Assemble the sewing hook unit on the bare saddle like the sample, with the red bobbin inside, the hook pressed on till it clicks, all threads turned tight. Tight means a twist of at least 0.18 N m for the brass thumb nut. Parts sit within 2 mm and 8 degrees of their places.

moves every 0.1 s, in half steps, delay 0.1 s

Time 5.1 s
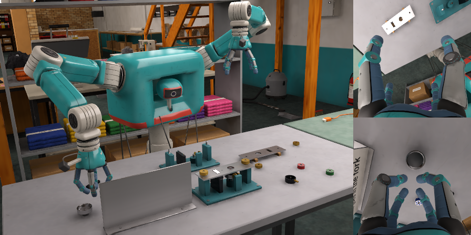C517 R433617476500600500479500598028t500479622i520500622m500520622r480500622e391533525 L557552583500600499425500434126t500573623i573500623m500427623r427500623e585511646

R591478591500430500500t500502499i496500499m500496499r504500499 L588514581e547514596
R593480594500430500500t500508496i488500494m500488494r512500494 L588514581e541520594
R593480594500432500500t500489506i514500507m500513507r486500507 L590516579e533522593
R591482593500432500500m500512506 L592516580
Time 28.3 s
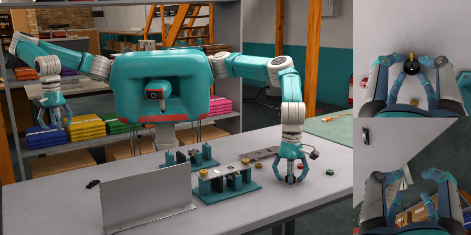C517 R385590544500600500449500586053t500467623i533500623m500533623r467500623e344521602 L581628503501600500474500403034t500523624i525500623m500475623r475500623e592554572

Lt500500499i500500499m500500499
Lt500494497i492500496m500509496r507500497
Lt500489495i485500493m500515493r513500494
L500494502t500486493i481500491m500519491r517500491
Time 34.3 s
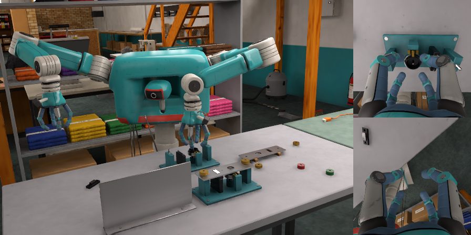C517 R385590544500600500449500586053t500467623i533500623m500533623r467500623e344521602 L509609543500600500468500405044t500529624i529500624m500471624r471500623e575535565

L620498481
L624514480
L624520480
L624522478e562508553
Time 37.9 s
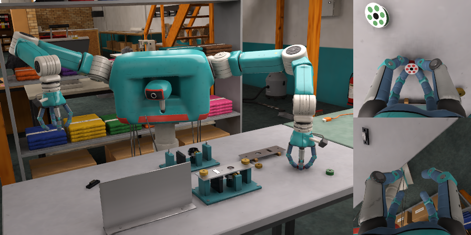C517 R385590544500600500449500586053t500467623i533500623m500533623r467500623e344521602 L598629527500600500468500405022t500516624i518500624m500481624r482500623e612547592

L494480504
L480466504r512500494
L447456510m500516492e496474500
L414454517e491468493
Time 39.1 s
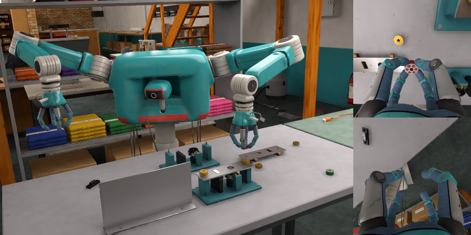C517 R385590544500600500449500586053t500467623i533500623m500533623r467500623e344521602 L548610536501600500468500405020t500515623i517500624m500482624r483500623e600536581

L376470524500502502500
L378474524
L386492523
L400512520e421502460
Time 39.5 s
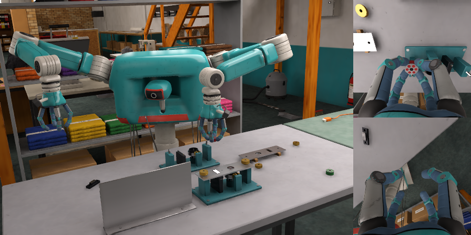C517 R385590544500600500449500586053t500467623i533500623m500533623r467500623e344521602 L521605542500600500467500406020t500515623i517500624m500482624r483500623e585533570

L439528513
L475534506
L496524502
hold
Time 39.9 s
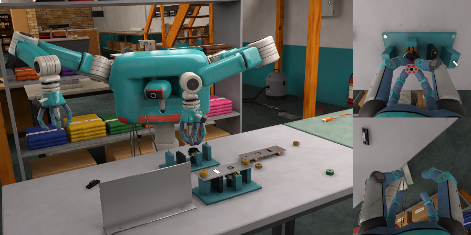C517 R385590544500600500449500586053t500467623i533500623m500533623r467500623e344521602 L506611544500600500467500405020t500515623i517500624m500482624r483500623e573536564

hold
hold
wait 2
L502500502
L502504502
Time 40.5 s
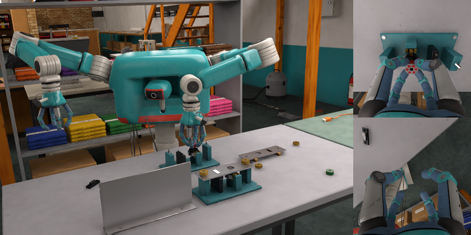C517 R385590544500600500449500586053t500467623i533500623m500533623r467500623e344521602 L506611544500600500467500405020t500515623i517500624m500482624r483500623e573536564

L502506502
L502504502
L500502502
L500502502
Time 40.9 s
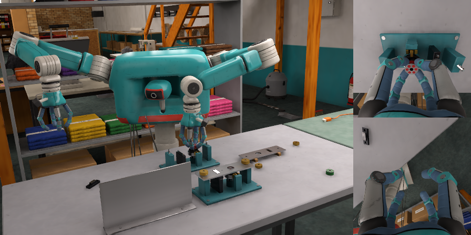C517 R385590544500600500449500586053t500467623i533500623m500533623r467500623e344521602 L507613544500600500467500405020t500515623i517500624m500482624r483500623e573537564

L500502502
L500504502
hold
hold
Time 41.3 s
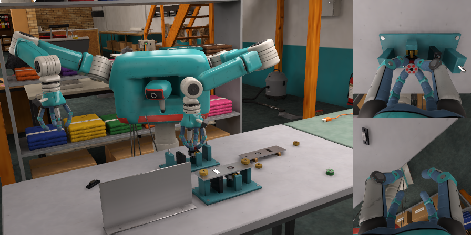C517 R385590544500600500449500586053t500467623i533500623m500533623r467500623e344521602 L507614544500600500467500405020t500515623i517500624m500482624r483500623e573538563

L500498502
hold
hold
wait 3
Lt500495498i492500497m501508497r506500498
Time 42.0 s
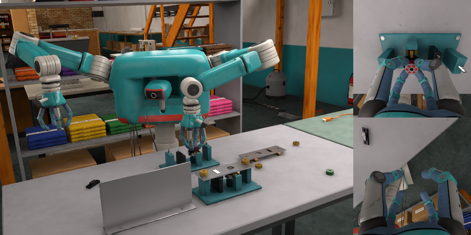C517 R385590544500600500449500586053t500467623i533500623m500533623r467500623e344521602 L507614544500600500467500405020t500515623i517500624m500482624r483500623e573538563

Lt500499500i499500500m500501500r501500500
L502498500t500501500i501500500m500499500r499500500
Lt500503500i503500500m500498500r498500500
Lt500504499i504500499m500497499r496500499
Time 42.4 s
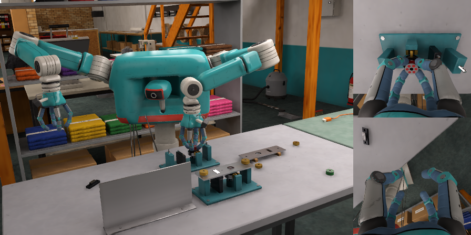C517 R385590544500600500449500586053t500467623i533500623m500533623r467500623e344521602 L507614544500600500467500405023t500517624i519500624m500480624r482500623e573538563

Lt500507499i506500499m500495499r494500499
Lt500505499i504500499m500496499r496500500
Li502500500m500498500
hold
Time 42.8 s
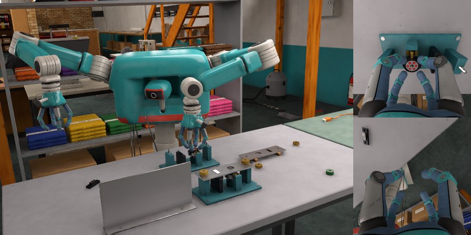C517 R385590544500600500449500586053t500467623i533500623m500533623r467500623e344521602 L507614544500600500467500405034t500523623i523500623m500476623r477500623e573538563

hold
R511506491500502500500t500503500i495500499m500494499r506500499 L504480502
R526518478500504500500t500516495i478500492m500477491r523500491 L512464503
R545534461500508500500t500504499i494500499m500493498r507500498 L542454501t500499500
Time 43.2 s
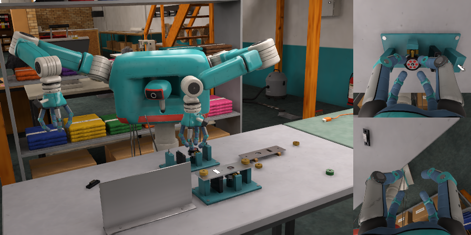C517 R387591543500600500450500587048t500469623i530500622m500530623r470500623e345521600 L507611544500600500467500405034t500524623i523500623m500476623r477500623e573537564

R563548445500512500500t500516494i479500491m500479491r521500491 L574452500
R573556436500514500500t500494503i509500504m500510504r490500504 L600456502
R578560432500516500500 L612464503
R578562432498518500500 L616468503
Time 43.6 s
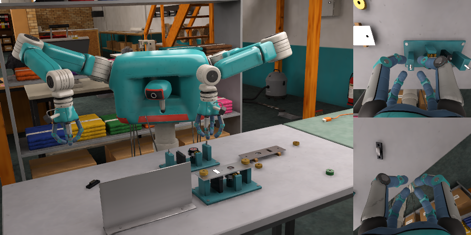C517 R402604528500600501460499592034t500475622i523500622m500523621r478500621e359525579 L528602544500600499467499405033t500523623i523500623m500476623r477500623e591531575

R578562432498516500500t500496501r493500502e582536424 L616468503
R573560436498514498500 L616470503
R565556443498514498500 L614472503e556490575
R543548463500510500500 L608472503502500498500
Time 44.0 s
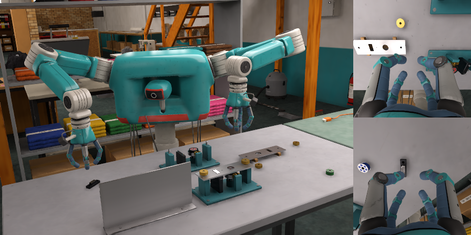C517 R417616515500600500469500595045t500471623i529500623m500529623r471500623e373532567 L550596545499600500467499405033t500523623i523500623m500476623r477500623e604530588

R522534482498506500500 L596474504
R507518492 L574480504
L548486504
L522492502
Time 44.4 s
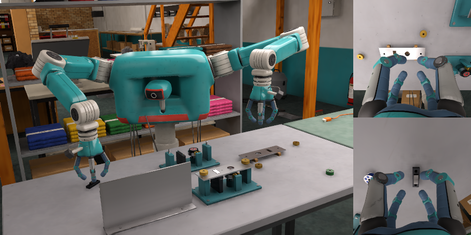C517 R421623511500600500473500596045t500471623i529500623m500529623r471500623e381539562 L569592545500600500467500405033t500523623i523500623m500476623r477500623e612529601

R500496502 L506496500
hold
hold
R493506508
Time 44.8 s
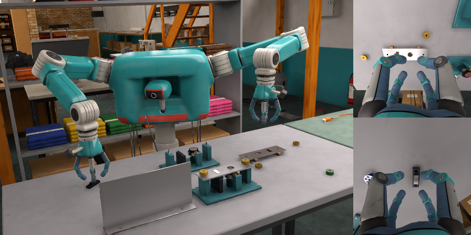C517 R421623511500600500473500596045t500471623i529500623m500529623r471500623e381539562 L571591545500600500467500405033t500523623i523500623m500476623r477500623e613529603

R487516509500498500500
R489524507
R496526504
R500520502
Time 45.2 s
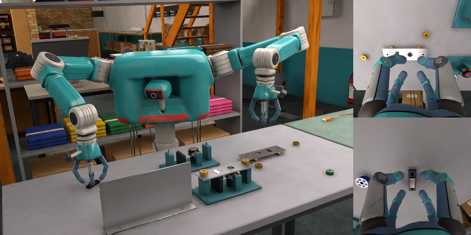C517 R419627512500600500472500596045t500471623i529500623m500529623r471500623e379540562 L570591545500600500467500405033t500523623i523500623m500476623r477500623e613529603

R500512502
R500504502 L500496502
hold
hold
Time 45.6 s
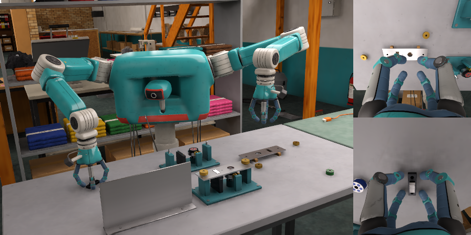C517 R419630512500600500472500596045t500471623i529500623m500529623r471500623e380542562 L570591545500600500467500405033t500523623i523500623m500476623r477500623e613529603

hold
Rt500509500i491500500m500492500r508500500
R500498502t500513500i488500500m500489500r512500500
Rt500513500i487500500m500488500r512500500
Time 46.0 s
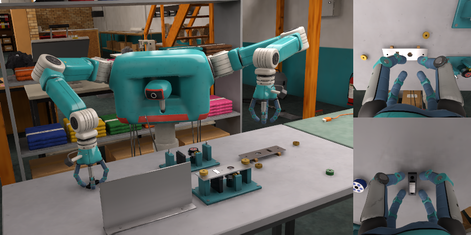C517 R419630512500600500472500596037t500475624i525500624m500526623r474500623e380542562 L571591545500600500467500405033t500523623i523500623m500476623r477500623e613529603

Rt500507500i489500500m500488500r511500500
Rt500500499i499500500m500497500r506500500
Rt500506497i493500496m500495497r506500497
Rt500511495i486500493m500489494r512500493
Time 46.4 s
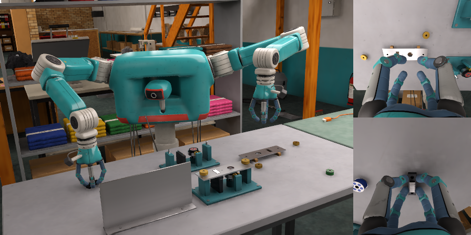C517 R419630512500600499472501596024t500481624i519500625m500519624r482500625e380542562 L571591545500600500467500405033t500523623i523500623m500476623r477500623e613529603

Rt500514494i481500490m500483491r516500490
Rt500512494
Rr515500492
Ri483500491
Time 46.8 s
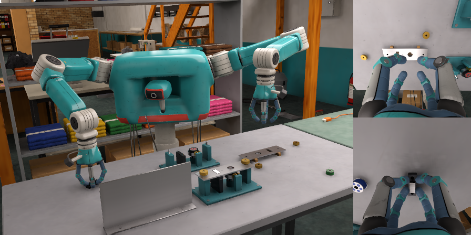C517 R419630512500600500472500596020t500484623i518500623m500518623r484500622e380542562 L571591545500600500467500405033t500523623i523500623m500476623r477500623e613529603

hold
hold
R502478502500496500500
R512456505500490500500
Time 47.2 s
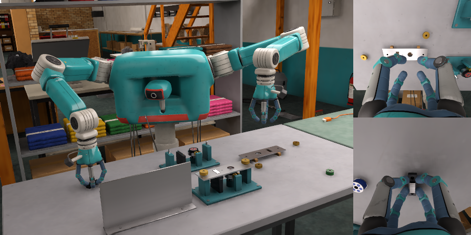C517 R419630512500600500472500596020t500484623i518500623m500518623r484500623e380542562 L571591545500600500467500405033t500523623i523500623m500476623r477500623e613529603

R543440515500480500500
R576436530500472500500
R601446538500464500500
R613458541500460500500e565472487
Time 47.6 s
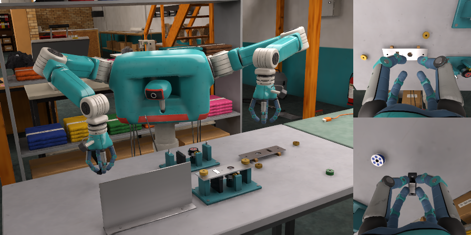C517 R434617517500600500453500588020t500484623i518500623m500518623r484500623e385535561 L571591545500600500467500405033t500523623i523500623m500476623r477500623e613529603

R619466544500458500500
R621468546500458500500
R621470548500458500500
R619468544500458500500
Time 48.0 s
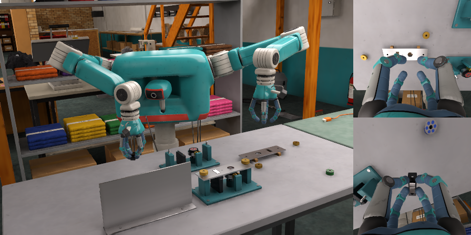C517 R457611525500600500430500572020t500484623i518500623m500518623r484500623e397531559 L571591545500600500467500405033t500523623i523500623m500476623r477500623e613529603

R619468544500458500500
R619474544500458498500
R611492543500462498500
R597512538500468500500m501484492r514500493
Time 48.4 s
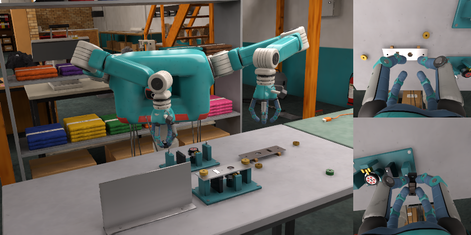C517 R483606534500600500411500546020t500484623i518500623m500518623r484500623e417531559 L571591545500600500467500405033t500523623i523500623m500476623r477500623e613529603

R562528523500478500500m501484492
R525536510500486500500m501484492
R504524502m501484492
Rm501484492
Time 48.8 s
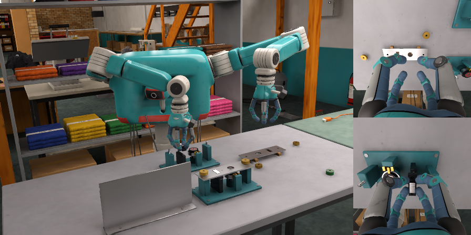C517 R495612538499600501405499532020t500484623i518500623m500518623r484500623e430537560 L571591545500600500467500405033t500523623i523500623m500476623r477500623e613529603

R500496502498500498500m501484492
Rm502484492r514499493
Rm502484492r514499493
Ri483499491m502484491r514499493
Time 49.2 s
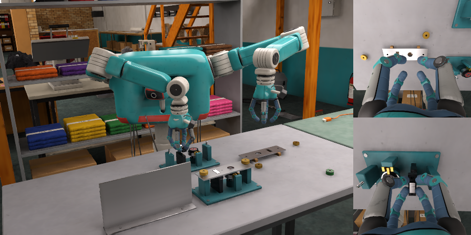C517 R495613538501600500405501532020t500484623i518500623m500518623r484500623e429538560 L570591545500600500467500405033t500523623i523500623m500476623r477500623e613529603

Ri483499491m502484491r514499493
R498500502i483499491m502484492r514499493
R494504502i483499491m502485492r514499493
R494506502i483499491m502485492r514499493
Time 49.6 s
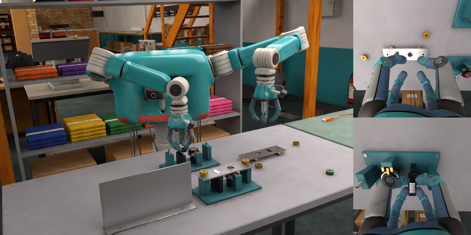C517 R494613538501600500405501532020t500484623i518500623m500518622r484500623e429538560 L571591545500600500467500405033t500523623i523500623m500476623r477500623e613529603

R498504500i483499491m502485492r514499493
R500502502i483499491m502485492r514499493
R500502502i483499491m502485492r514499493
R500502502i483499491m502485492r514499493
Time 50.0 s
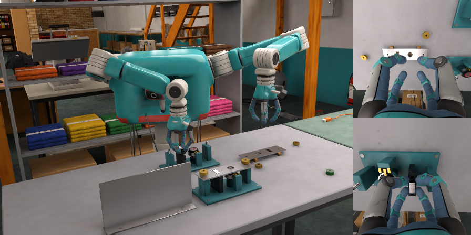C517 R494615538500600500405501532020t500484623i518500623m500518622r484500623e429539560 L571591545500600500467500405033t500523623i523500623m500476623r477500623e613529603

R500502502i483499491m502485492r514499493
R500504502500500502500i483499491m502485492r514499493
R500504502i483499491m502485492r514499493
R500502500i483499491m502485492r514499493
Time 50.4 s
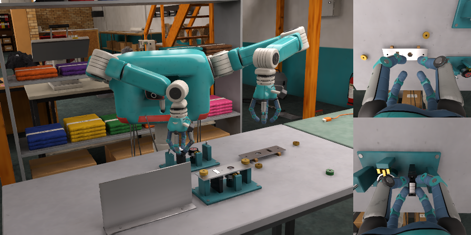C517 R494616538500600500405500532020t500484623i518500623m500518622r484500623e429539560 L571591545500600500467500405033t500523623i523500623m500476623r477500623e613529603

R500500500i483499491m502485492r514499493
Ri483499491m502485492r514499493
Ri483499491m502485492r514499493
Ri483499491m502485492r514499493
Ri483499491m502485492r514499493
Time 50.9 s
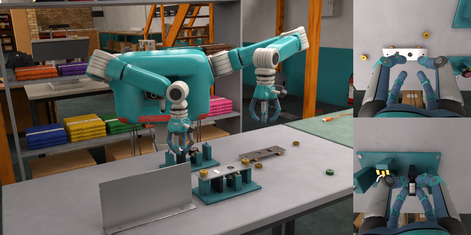C517 R494616538500600500405500532020t500484623i518500623m500518622r483500623e430540560 L571591545500600500467500405033t500523623i523500623m500476623r477500623e613529603

Ri483499491m502485492r514499493
Rt500506497i490499496m501491496r508499497 L500504504t500508500i508500500m500493500r492500500
Rt500501500i499500500m500499500r501500500 L501520512t500517500i516500500m500484500r484500500
Rt500499500i501500500m500501500r499500500 L502542522t500523500i523500500m500477500r477500500
Rt500498500i502500500m500502500r498500500 L501570534t500522500i523500500m500477500r477500500
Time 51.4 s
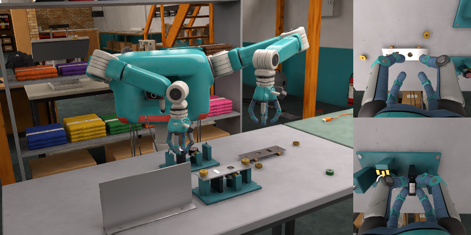C517 R494616538500600500405500532022t500483623i518500623m500518623r483500623e430540560 L571593546500600500467500405046t500530623i530500623m500471624r470500623e614530603

R498490502t500497499i503500499m500503499r497500499 L501588542
R496474502t500494500i505500500m500505500r495500500 L503592544
R480454502t500494500i504500500r495500500 L503582536m500497499e508520505
R448442504t500497500m500502501r497500500e446452500 L500560524e504516496
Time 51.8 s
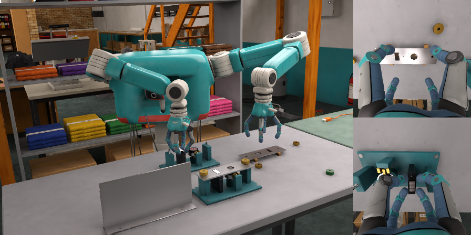C517 R494614537500600500405500532029t500479623i522500623m500522622r479500623e429538560 L571612554500600500467501405089t500552623i551500624m500449624r449500623e616535605

R415442503i501500500e416446499 L499534512e500510494
R391458503e396454502 L500512504498498500500
R379474504
R375480504 L500496500500500500500
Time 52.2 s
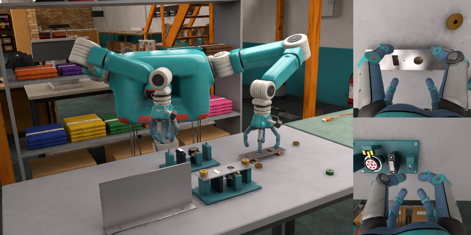C517 R477603538500600499405500532034t500476623i524500623m500524623r476500623e412528560 L571621557500600500468500405091t500552623i552500623m500448623r448500623e616537605

R375482504
R375484502
R377484502
R377482504e398488548
